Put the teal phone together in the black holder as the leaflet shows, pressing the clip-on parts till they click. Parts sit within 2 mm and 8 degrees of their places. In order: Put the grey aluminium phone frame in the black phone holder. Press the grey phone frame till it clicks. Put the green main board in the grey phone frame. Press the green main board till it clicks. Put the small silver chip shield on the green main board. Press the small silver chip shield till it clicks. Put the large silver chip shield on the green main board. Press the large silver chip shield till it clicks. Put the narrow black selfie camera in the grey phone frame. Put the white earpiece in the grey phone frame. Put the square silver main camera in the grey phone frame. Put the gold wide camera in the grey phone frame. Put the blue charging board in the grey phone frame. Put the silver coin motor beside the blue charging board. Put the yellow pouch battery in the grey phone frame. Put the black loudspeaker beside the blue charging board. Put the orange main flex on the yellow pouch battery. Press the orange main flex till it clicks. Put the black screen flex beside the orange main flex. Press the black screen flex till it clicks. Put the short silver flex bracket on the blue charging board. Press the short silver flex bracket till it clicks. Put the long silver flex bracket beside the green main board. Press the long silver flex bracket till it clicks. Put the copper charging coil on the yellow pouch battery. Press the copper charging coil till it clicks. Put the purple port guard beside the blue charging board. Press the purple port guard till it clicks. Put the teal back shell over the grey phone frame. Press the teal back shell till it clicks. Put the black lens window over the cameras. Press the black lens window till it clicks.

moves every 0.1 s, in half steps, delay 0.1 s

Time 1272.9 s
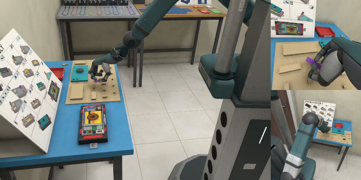C532 R462621469479592466415500552002t518533607i518557608m506544569e559511474

B428502468
B429502467
B431502468
B434502470
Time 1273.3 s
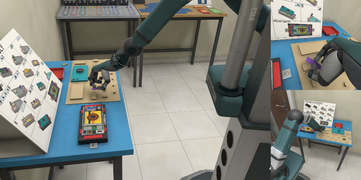C532 R463621453476591468420500560002t518533607i518557608m506544569e560511450

B437502471
B440502473
B442502474
B445502476
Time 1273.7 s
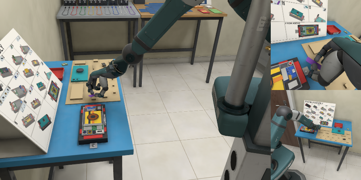C532 R463622441473592470426500567002t518533607i518557608m506544569e559511428

B449501478
R500500500 B453501480
B456501480
B460501481
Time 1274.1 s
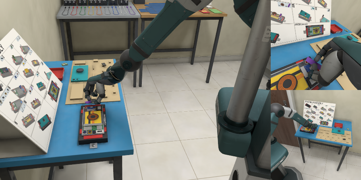C532 R461622430471592472430500572002t518533607i518557608m506544569e557511410

R501500498 B464501484
R500500500 B468501486
B472501489
B477501492
